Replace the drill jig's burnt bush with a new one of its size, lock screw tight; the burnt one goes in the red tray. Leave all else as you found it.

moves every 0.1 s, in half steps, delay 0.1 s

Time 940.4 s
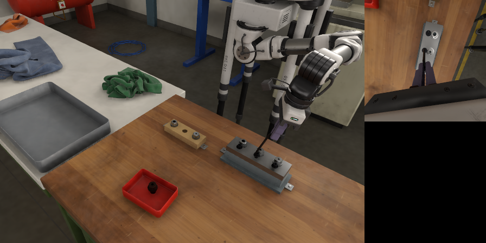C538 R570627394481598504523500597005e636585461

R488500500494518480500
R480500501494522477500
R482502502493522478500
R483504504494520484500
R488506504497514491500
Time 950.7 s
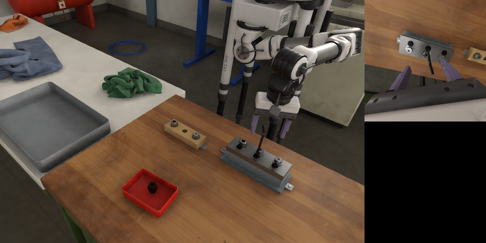C538 R565630400499600501402499519075e634582460

R485500497
R496500499
hold
hold
hold
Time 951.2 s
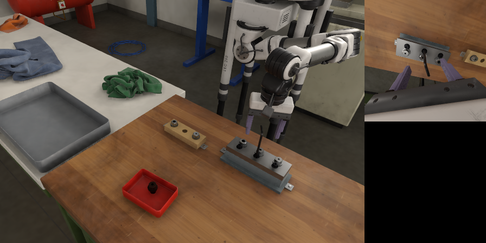C538 R563630399499600501402499518075e631582458

hold
hold
hold
hold
hold
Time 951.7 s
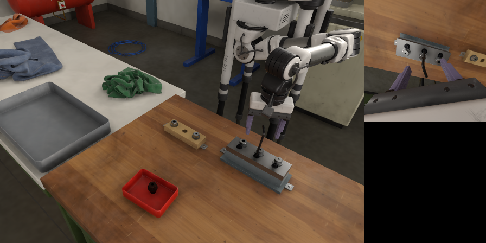C538 R563630399499600500402499518075e631582458

R498498499500500500460
R497494501501496498460
R496492502501492498460
R498494503
R499498502498498499460
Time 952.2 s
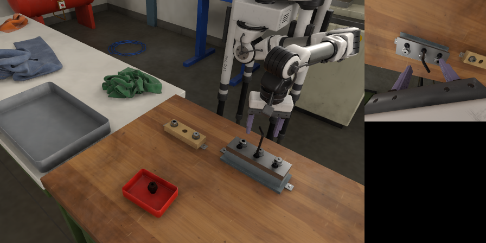C538 R562629400500600501401500515061e630581457

R500500500498498499460
R500500500500500500460
hold
hold
hold
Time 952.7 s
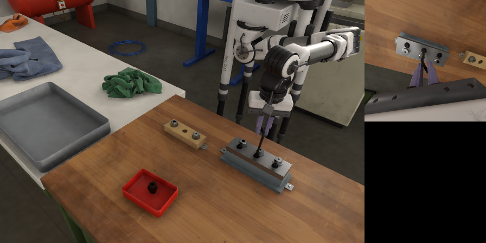C538 R562628400500600501401500515007e630581458

hold
hold
R500500500500502500500
R501500498500514500500
R504500498500530500500
R507500497500544500500
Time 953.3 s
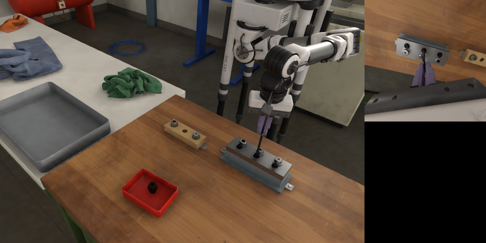C538 R562628400500600501402500522005e630581457

R507500497499550502500
R505500496499554502500
R505500496499556502500
R503500495499556502500
R504500493499554502500
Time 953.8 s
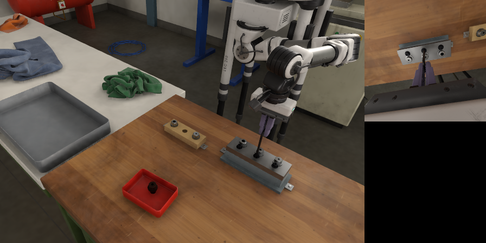C538 R564629399500600501424500564005e632585457

R503500492502554501500
R503500492502556501500
R502500494499556502500
R502500494499554502500e502502501
R499500494499548502500e499486504
